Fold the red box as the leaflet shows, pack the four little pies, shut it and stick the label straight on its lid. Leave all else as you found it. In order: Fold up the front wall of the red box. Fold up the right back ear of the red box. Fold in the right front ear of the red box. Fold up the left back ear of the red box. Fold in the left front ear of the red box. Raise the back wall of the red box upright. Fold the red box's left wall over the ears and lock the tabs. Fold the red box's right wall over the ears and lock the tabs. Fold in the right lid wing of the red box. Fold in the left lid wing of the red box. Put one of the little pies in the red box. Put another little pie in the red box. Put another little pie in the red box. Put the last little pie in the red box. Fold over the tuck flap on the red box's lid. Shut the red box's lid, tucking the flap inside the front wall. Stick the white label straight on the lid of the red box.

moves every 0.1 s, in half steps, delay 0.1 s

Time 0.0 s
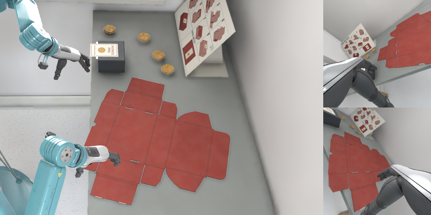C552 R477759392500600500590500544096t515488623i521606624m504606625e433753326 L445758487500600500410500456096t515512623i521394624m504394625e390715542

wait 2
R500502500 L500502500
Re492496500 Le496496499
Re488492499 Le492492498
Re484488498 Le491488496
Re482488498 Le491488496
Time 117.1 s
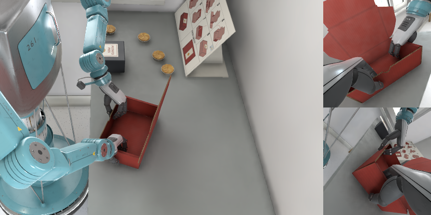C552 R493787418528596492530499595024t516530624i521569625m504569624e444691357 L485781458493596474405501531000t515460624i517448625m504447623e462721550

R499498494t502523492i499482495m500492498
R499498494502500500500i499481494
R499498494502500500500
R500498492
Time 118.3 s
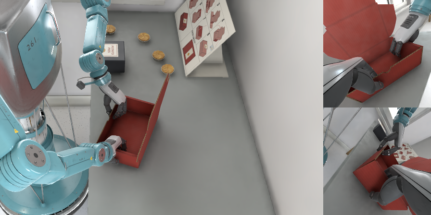C552 R493787417530595496529494595021t516534623i521570626m504569625e442691355 L485781458493596474405501531000t515460624i517448625m504447623e462721550

R503502503t500499500i500501500m500502500 L501496504t500501500i499499500m499499500
R501502504497500497500t500499500i500502500m500502500 L500490502t500502500i499499500m500498500
R499502506494500492500t500498500i500502500m500502500 L500486502t500502500i499498500m500498500
R499502506492500490500t500490500i500506499m500506500 L500490500t500508500i500491500m500492501
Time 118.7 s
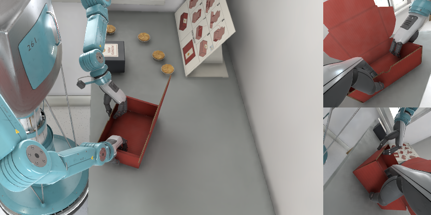C552 R493787417530595495530495595025t516531624i521572626m504571625e442692355 L485780458493597475405501530002t515462624i517445625m503445624e462721551

R501502506492500490500t500487500i500504499m500504500 L500492500t500513500i502486500m500489501
R501502506492500490500t500490501i500501500m500501500 L500472500t500517500i502486500m500484501
R499502504492502492500 L500446498t500518500i503482500m500482501
R500500502495502495500 L503432495t500518500i503481500m500481501e524482502
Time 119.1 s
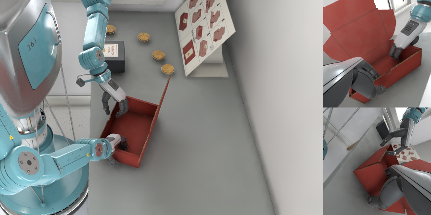C552 R493787418537593490529499596041t516520624i521576625m504576625e437697355 L485777459493597475405501530027t515475624i518433625m504433625e462720551

L509432490t500518500i502480500m501479500
L522444479t500517500i501483500m501482500
L535458465m500489500
L545476458m500496500
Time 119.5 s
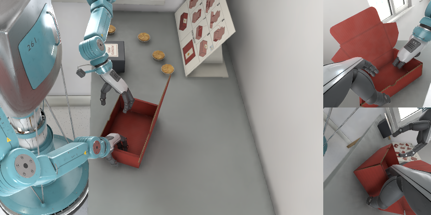C552 R493787419539591488530500595041t516518625i521575626m504575625e435699355 L487763456493597475405501530074t515497625i521409625m504408625e467717550

L546492454
L544514455500500502500
L538534462e512500460
L527552476e501506469
